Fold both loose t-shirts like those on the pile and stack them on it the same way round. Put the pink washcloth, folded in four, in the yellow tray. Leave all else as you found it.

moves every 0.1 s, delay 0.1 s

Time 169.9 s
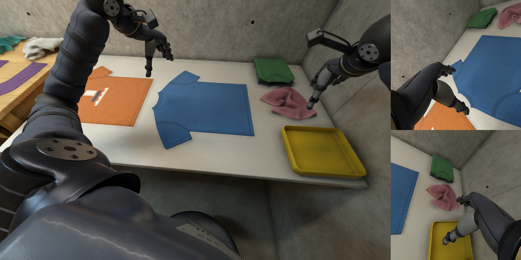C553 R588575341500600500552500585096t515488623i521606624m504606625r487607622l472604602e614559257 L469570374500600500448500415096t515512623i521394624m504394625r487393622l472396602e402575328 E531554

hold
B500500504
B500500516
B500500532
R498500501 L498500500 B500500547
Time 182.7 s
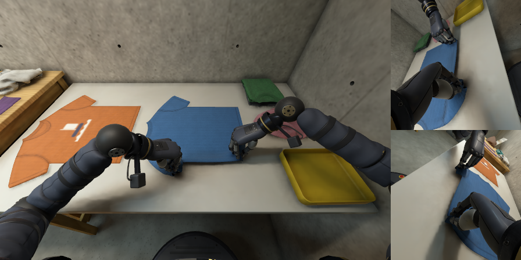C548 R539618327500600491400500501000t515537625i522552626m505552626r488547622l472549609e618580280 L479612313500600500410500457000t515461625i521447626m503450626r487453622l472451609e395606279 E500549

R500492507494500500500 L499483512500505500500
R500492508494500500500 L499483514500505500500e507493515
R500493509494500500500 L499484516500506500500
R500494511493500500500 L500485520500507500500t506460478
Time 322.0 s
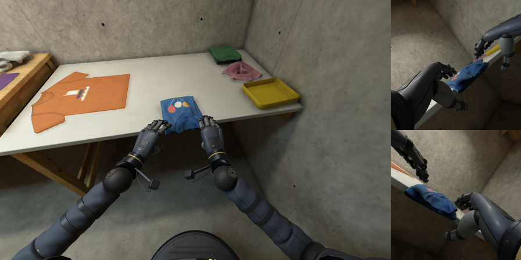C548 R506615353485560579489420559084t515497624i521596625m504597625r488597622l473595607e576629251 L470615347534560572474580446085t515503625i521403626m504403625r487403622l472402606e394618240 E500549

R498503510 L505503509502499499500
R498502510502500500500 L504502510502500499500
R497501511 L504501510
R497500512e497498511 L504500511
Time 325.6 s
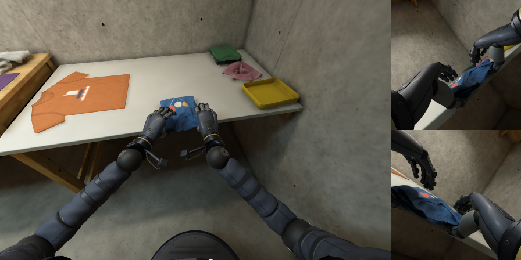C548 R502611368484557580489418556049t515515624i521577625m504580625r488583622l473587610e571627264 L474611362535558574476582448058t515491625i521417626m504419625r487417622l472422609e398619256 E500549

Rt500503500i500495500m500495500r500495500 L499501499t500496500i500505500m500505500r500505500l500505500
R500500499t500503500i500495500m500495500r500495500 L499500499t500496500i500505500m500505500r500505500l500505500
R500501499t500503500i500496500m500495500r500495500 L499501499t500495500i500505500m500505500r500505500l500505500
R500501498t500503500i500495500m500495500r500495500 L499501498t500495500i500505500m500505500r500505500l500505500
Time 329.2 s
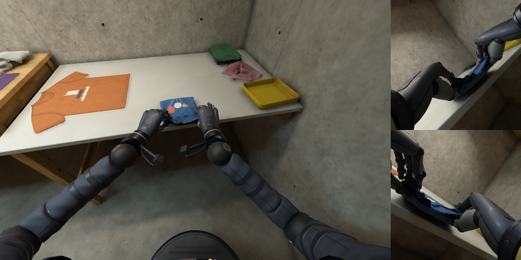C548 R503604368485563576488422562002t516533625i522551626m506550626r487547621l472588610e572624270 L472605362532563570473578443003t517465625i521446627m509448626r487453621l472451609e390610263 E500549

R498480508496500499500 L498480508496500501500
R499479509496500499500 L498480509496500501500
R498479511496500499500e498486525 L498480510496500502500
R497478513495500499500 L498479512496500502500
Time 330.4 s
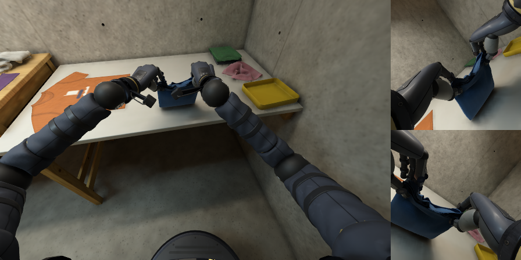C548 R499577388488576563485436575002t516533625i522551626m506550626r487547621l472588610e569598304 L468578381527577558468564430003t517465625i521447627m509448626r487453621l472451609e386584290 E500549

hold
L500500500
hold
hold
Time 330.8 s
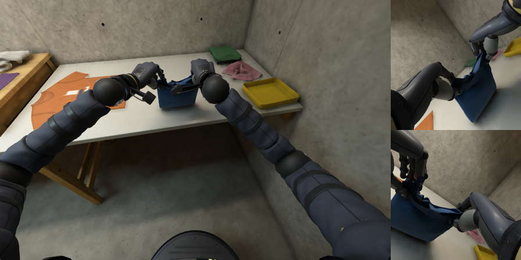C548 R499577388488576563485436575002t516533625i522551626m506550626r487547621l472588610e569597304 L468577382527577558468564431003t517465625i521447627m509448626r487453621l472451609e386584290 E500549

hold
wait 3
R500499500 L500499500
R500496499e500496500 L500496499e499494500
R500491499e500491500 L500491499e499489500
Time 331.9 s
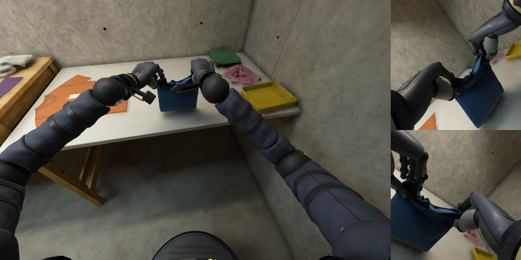C548 R499576388488576563485435575002t516533625i522551626m506550626r487547621l472588610e569597304 L468577382527577558468564431003t517465625i521447627m509448626r487453621l472451609e386583291 E500549

R500476500e500478501 L500476499e500478501
R501479500e500480500 L500479500e500479500
R501480500e500480500 L500480500e500480500
R500481500e500480500 L500481500e500480500
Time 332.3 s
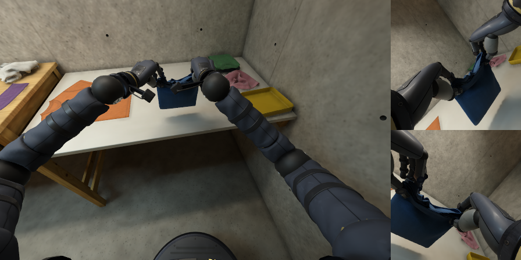C548 R499575388488576563485436575002t516533625i522551626m506550626r487547621l472588610e569597304 L468575382527576559468564431003t517465625i521447627m509448626r487453621l472451609e386582291 E500549

R500480499e500480500 L500481499e500480500
R500481499e500480500 L500481500e500481500
R500480500e500480500 L500480500e500481500
R501480500e500480500 L500480500e500480500
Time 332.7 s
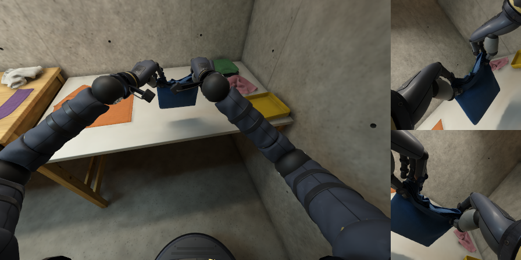C548 R499576388488576563485435575002t516533625i522551626m506550626r487547621l472588610e569597304 L468576382527576558468564431003t517465625i521447627m509448626r487453621l472451609e386582291 E500549

R500480500e500480500 L500480500e500480500
R500480500e500480500 L500480499e500480500
R500480500e500480500 L500481499e500480500
R500480499e500480500 L500480500e500480500
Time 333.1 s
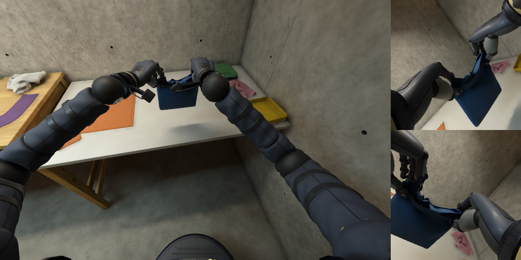C548 R499576388488576563485435575002t516533625i522551626m506550626r487547621l472588610e569597304 L468576381527576558468564431003t517465625i521447627m509448626r487453621l472451609e386582291 E500549

R500481499e500481499 L500481500e500480500
R501484500e501482498 L500484500e500482499
R500490500e501487498 L500490500e500487498
hold
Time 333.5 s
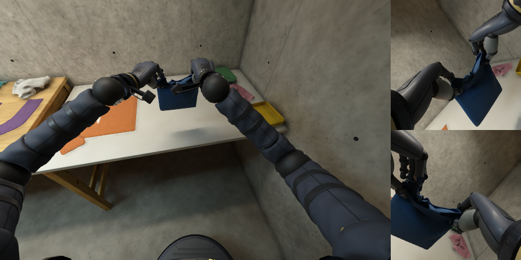C548 R499577388488576563485435575002t516533625i522551626m506550626r487547621l472588610e569597304 L468577382527576558468564431003t517465625i521447627m509448626r487453621l472451609e386583291 E500549

R500500500
L500500500
hold
hold
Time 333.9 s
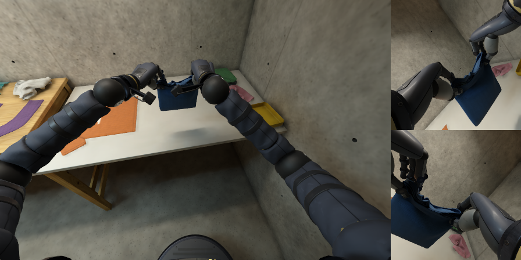C548 R499578388488576563485435575002t516533625i522551626m506550626r487547621l472588610e569598304 L468578382527577558468564430003t517465625i521447627m509448626r487453621l472451609e386583290 E500549

hold
hold
B503500500
B509500501
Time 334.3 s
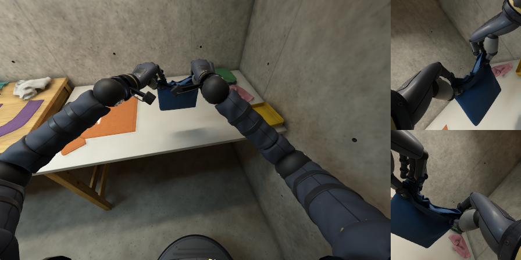C548 R499577388488576563485435575002t516533625i522551626m506550626r487547621l472588610e569598304 L468577382527576559468564431003t517465625i521447627m509448626r487453621l472451609e386583291 E500549

B518500501
B526500501
R500502503499500500500 B534500500
B541500501
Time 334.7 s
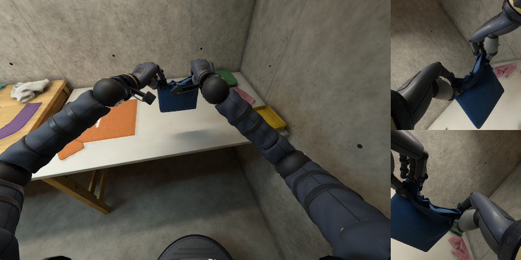C548 R499577388488576563485436575002t516533625i522551626m506550626r487547621l472588610e569598304 L468577382527576559468565431003t517465625i521447627m509448626r487453621l472451609e386583291 E500549

B548500501
B554500501
B559500501
B563500502
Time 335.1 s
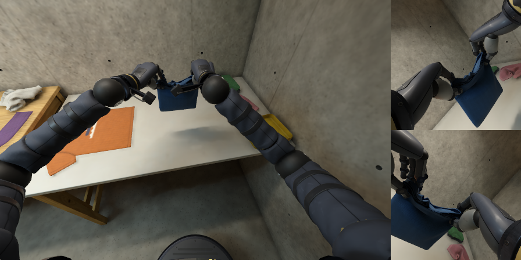C548 R499577388488577563485436575002t516533625i522551626m506550626r487547621l472588610e569598304 L468577382527576559468565431003t517465625i521447627m509448626r487453621l472451609e386583291 E500549

B567500502
B569500502
B570500502
B571500502
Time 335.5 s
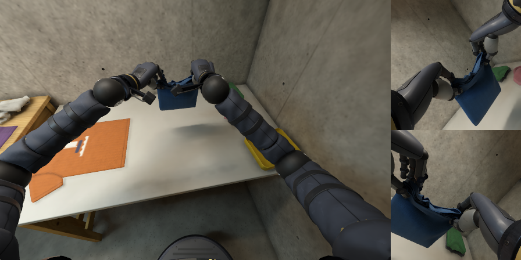C548 R499577388488577563485436575002t516533625i522551626m506550626r487547621l472588610e569597304 L468578382527576558468564431003t517465625i521447627m509448626r487453621l472451609e386583290 E500549

B571500502
B569500502
B565500501
B562500501
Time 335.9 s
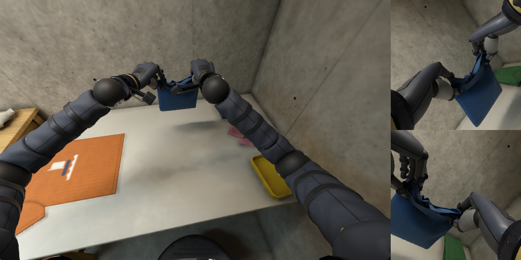C548 R499578388488577563485436575002t516533625i522551626m506550626r487547621l472588610e569597303 L468578381527577558468564430003t517465625i521447627m509448626r487453621l472451609e386583290 E500549

B557500501
B552500502
B546500501
B539500501
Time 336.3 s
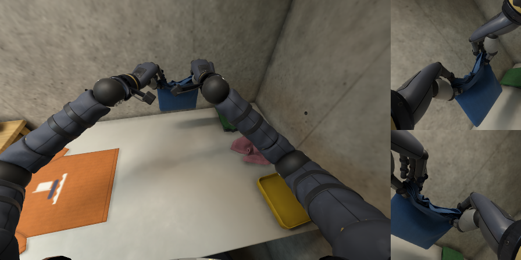C548 R499578388488577563485436575002t516533625i522551626m506550626r487547621l472588610e569597303 L468578381527577558468564430003t517465625i521447627m509448626r487453621l472451609e386583290 E500549

B531500501
B524500501
B516500500
hold
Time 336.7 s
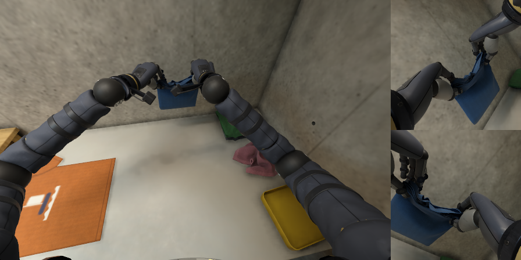C548 R499578388488577563485436575002t516533625i522551626m506550626r487547621l472588610e569597303 L468578381527577558468564430003t517465625i521447627m509448626r487453621l472451609e386583290 E500549

hold
hold
hold
hold
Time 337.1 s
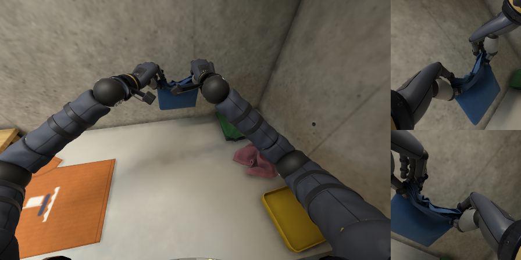C548 R499577388488577563485436575002t516533625i522551626m506550626r487547621l472588610e569598304 L468577382527576559468565431003t517465625i521447627m509448626r487453621l472451609e386583291 E500549

hold
hold
hold
hold
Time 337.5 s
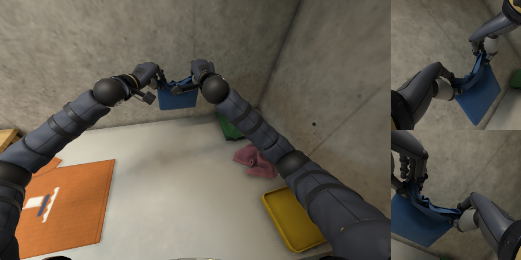C548 R499577388488577563485436575002t516533625i522551626m506550626r487547621l472588610e569597304 L468577382527576558468564431003t517465625i521447627m509448626r487453621l472451609e386583290 E500549

hold
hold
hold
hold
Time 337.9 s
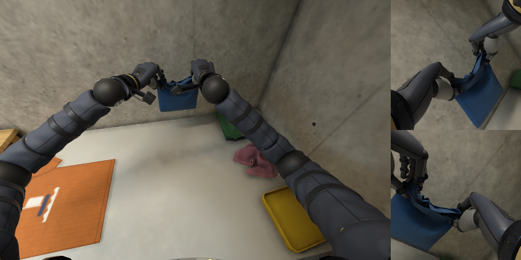C548 R499577388488577563485436575002t516533625i522551626m506550626r487547621l472588610e569597304 L468578382527577558468564431003t517465625i521447627m509448626r487453621l472451609e386583290 E500549

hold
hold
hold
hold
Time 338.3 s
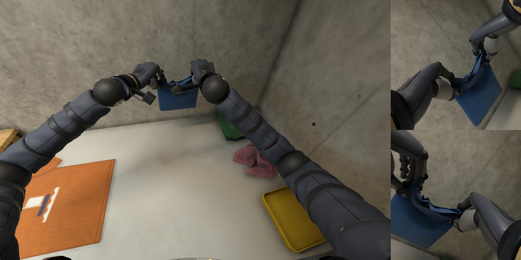C548 R499577388488577563485436575002t516533625i522551626m506550626r487547621l472588610e569597304 L468578382527576558468564431003t517465625i521447627m509448626r487453621l472451609e386583290 E500549

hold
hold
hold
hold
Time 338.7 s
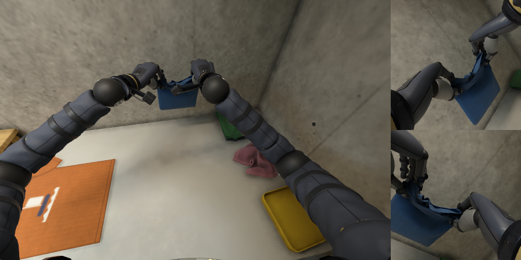C548 R499577388488577563485436575002t516533625i522551626m506550626r487547621l472588610e569597304 L468577382527576558468564431003t517465625i521447627m509448626r487453621l472451609e386583290 E500549

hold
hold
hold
Re491508496
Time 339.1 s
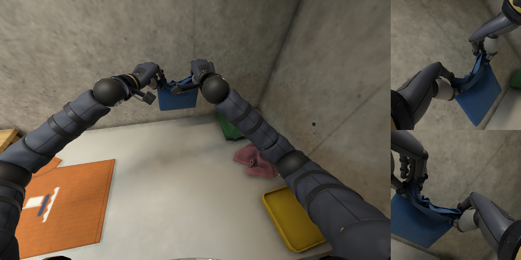C548 R499577388488577563485436575002t516533625i522551626m506550626r487547621l472588610e569597304 L468577382527576558468564431003t517465625i521447627m509448626r487453621l472451609e386583290 E500549

Re482516492
Re478518489
Re483513492
hold
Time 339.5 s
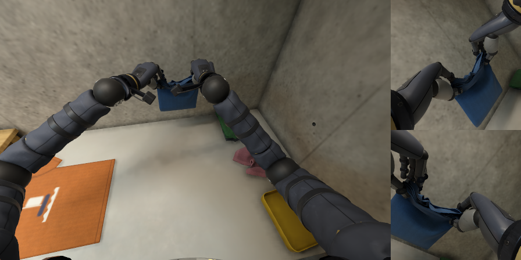C548 R499577388487577563485436575002t516533625i522551626m506550626r487547621l472588610e561604300 L468577382527576558468564431003t517465625i521447627m509448626r487453621l472451609e386583290 E500549

hold
hold
hold
hold
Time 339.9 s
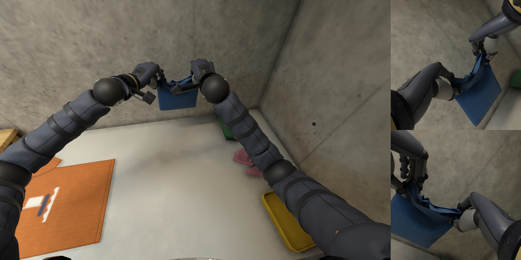C548 R499577388488577563485436575002t516533625i522551626m506550626r487547621l472588610e561604300 L468577382527576558468564431003t517465625i521447627m509448626r487453621l472451609e386583290 E500549

hold
hold
hold
hold
R518501507e522492503 L517501508500501501500
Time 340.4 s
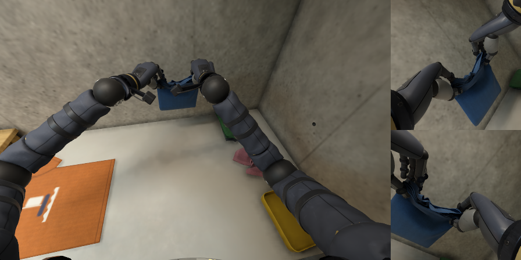C548 R499577388488577563485436575002t516533625i522551626m506550626r487547621l472588610e561604300 L468577382527576558468564431003t517465625i521447627m509448626r487453621l472451609e386583290 E500549

R535502515499500500500e534490502 L535502516500502502500
R545503519e528495498 L544502519500503502500
R544504518499501500500e523498496 L543503518500502502500
R539504516 L538503517500502502500
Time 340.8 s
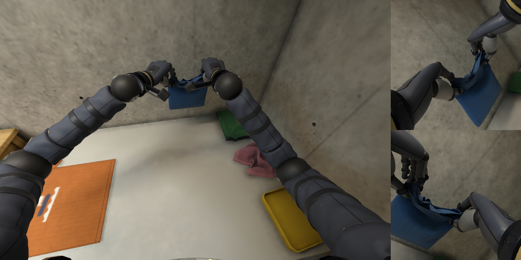C548 R513579393488577562486437576002t516533625i522551626m506550626r487547621l472588610e573602299 L482578388527577558464564432003t517465625i521447627m509448626r487453621l472451609e399585301 E500549

R535502515499500500500 L535503516500502502500
R535504515499500500500 L534504515500502501500
R536505515499501500500 L535505514500502501500
R534506513 L533506514500502502500
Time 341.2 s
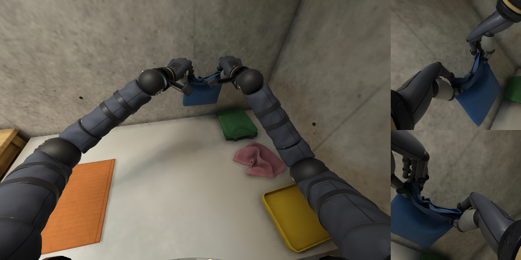C548 R529580400488578561486438577002t516533625i522551626m506550626r487547621l472588610e582599298 L498580395527578556461562432003t517465625i521447627m509448626r487453621l472451609e414585309 E500549

R531505512 L530505513500502502500
R529506511499501499500 L528505512500501502500
R528506511 L527506511500501502500
R528507511 L527507511e525494508
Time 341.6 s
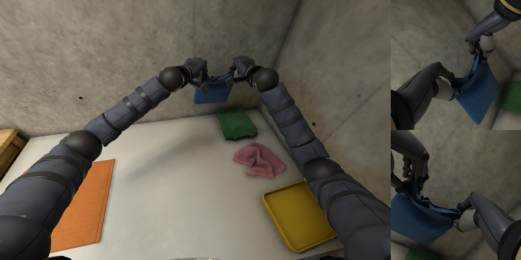C548 R542583405490579560487439578002t516533625i522551626m506550626r487547621l472588610e588597296 L511583400526579555457561433003t517465625i521447627m509448626r487453621l472451609e427583313 E500549

R527508511499501500500 L526508510500501501500
R526509510 L525509510500501502500
R524509510 L524509509500501502500
R524510509499501500500 L523510509500501502500
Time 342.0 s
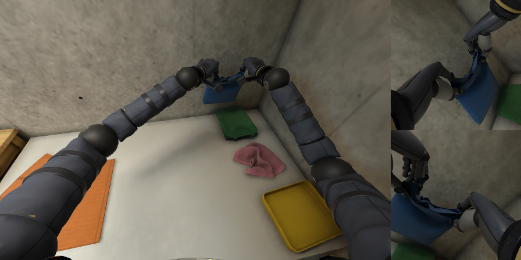C548 R554587410490580560487440579002t516533625i522551626m506550626r487547621l472588610e593595295 L522587405525580555455560434003t517465625i521446627m509448626r487453621l472451609e438580315 E500549

R523510509 L523511508500501501500
R522511508 L521511508500501501500
R520512507500501500500 L520512507500501502500e522490502
R518513507499501499500 L518512507500501502500e519486503
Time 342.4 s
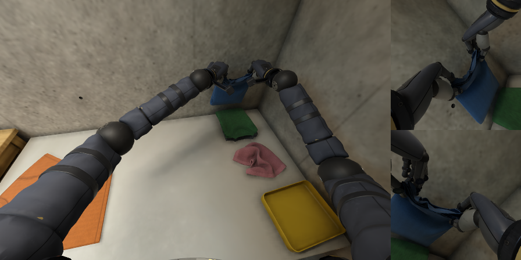C548 R564592414491580559488440579002t516533625i522551626m506550626r487547621l472588610e595594294 L532592408524580554452559435003t517465625i521446627m509448626r487453621l472451609e448578316 E500549

R516512506499501499500 L516512506e517487502
R510507504 L509507503499500501500
hold
L499499500500500500500
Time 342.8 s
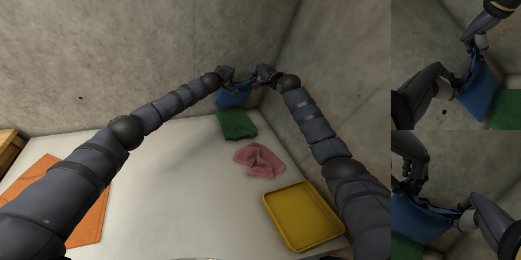C548 R569596416492581558489441580002t516533625i522551626m506550626r487547621l472588610e596593294 L538596410523581554450557435003t517465625i521446627m509448626r487453621l472451609e453574316 E500549

R499499499
L499500499
hold
hold
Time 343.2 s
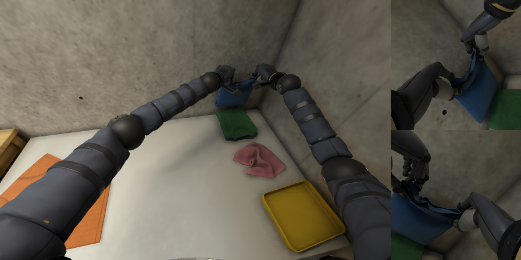C548 R569596416492581558489441580002t516533625i522551626m506550626r487547621l472588610e596593294 L538596410523581554451557435003t517465625i521446627m509448626r487453621l472451609e453574317 E500549

hold
hold
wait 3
R500507502 L500508503e503498500
R501515505 L501516506e507496500
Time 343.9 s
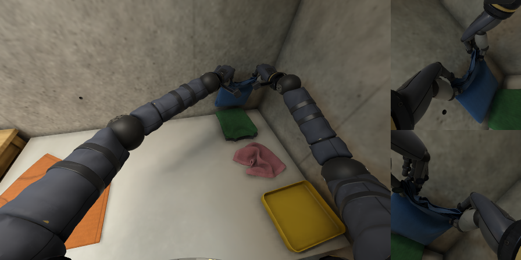C548 R569596416492581559489441580002t516533625i522551626m506550626r487547621l472588610e596593294 L538596410523581554451557435003t517465625i521446627m509448626r487453621l472451609e454574317 E500549

R502519505 L502518505e508497500
R502517504 L502516503e506498500
R501515502 L501515501e505500499
R501513499 L500513499e504502500
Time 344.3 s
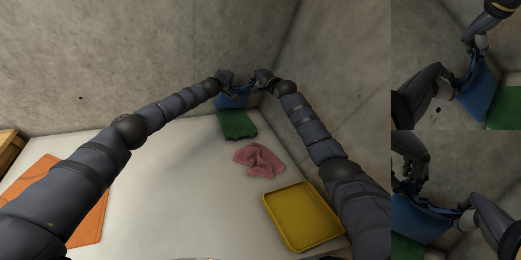C548 R570604418492581558489441580002t516533625i522551626m506550626r487547621l472588610e594595294 L538604412523581554451557435003t517465625i521446627m509448626r487453621l472451609e456573316 E500549

R501512495 L501512495e499504499
R502512490 L502511490501500500500e494506500
R503510485501500500500 L503511485e489508499
R504510481502500500500 L503511481501500499500e487510499
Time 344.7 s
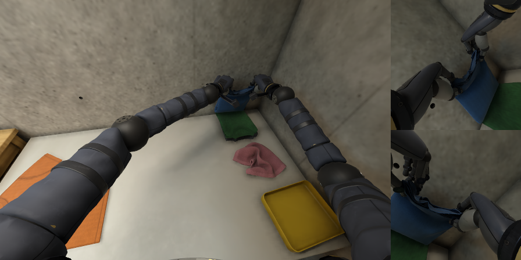C548 R570609415492581559489441580002t516533625i522551626m506550626r487547621l472588610e596598290 L539609410523581554451558435003t517465625i521446627m509448626r487453621l472451609e454576316 E500549

R504512478 L503512478e487511498
R504513478501500500500 L503513478501500499500e488513496
R504515477501500501500 L504515476501500499500e490517494
R505516476502500501500 L504516476e492520493
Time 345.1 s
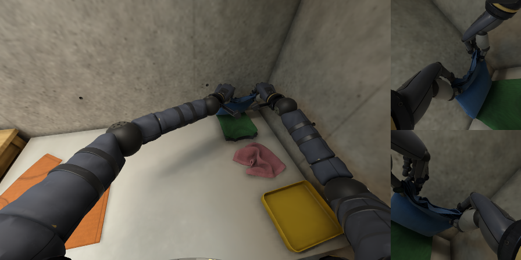C548 R572615406492579561489439578002t516533625i522551626m506550626r487547621l472588610e600605280 L541615401525579556452560436003t517465625i521446627m509448626r487453621l472451609e449582314 E500549

R505516476502500500500 L504516477501500499500e493520492
R504517478 L504517478502500499500
R503518480502500500500 L503518479
R503519481 L503519481501500499500
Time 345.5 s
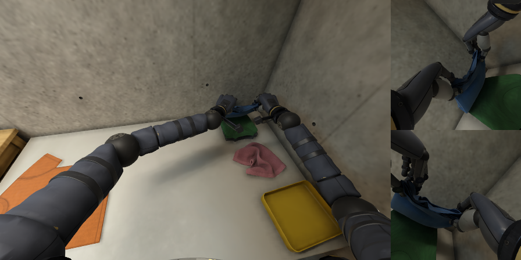C548 R574622396492578562489437577002t516533625i522551626m506550626r487547621l472588610e601610270 L542622391526578557453562437003t517465625i521446627m509448626r487453621l472451609e447591310 E500549

R503520482502500500500 L503520482502500498500
R504520483502500500500 L503521483
R502521485502500501500 L502521485502500499500
R502520487503500501500 L502520486502500499500e502515489
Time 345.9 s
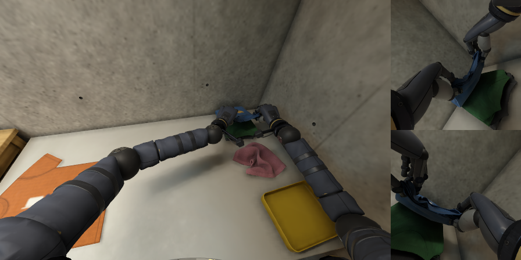C548 R575630389491575565490434575002t516533625i522551626m506550626r487547621l472588610e601615261 L544630383527576559454564439003t517465625i521446627m509448626r487453621l472451609e447600305 E500549

R502521488 L502520488502500499500e502513489
R503520490502500500500 L502519490502500498500e503513489
R502520492502500500500 L501520492
R501519493502500500500 L501519493501500499500
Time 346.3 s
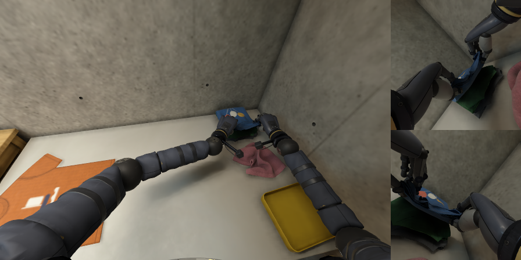C548 R576639384491573568490432572002t516533625i522551626m506550626r487547621l472588610e599618256 L545639378529573561455567441003t517465625i521446627m509448626r487453621l472451609e448606300 E500549

R500511496 L500511496
R500504498 L500504498
hold
hold
